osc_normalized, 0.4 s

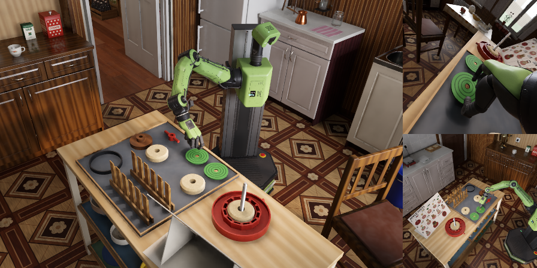R 577 -398 64, 0 1 -100, 83 56 0, 29, tips 16 16 107, 16 78 108, 6 44 74, -10 41 66. Base. Camera 1868 -539 1093, -80 11 -59, 11 99 3

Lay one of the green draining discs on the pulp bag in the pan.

[0.000, 0.000, 0.000, 0.000, 0.000, 0.000, 0.39, 0.000, 0.000, 0.000, 0.000, 0.000, 0.000, 0.000, 0.000, 0.000, 0.000, 0.000, 0.000, 0.004, 0.000, 0.002]
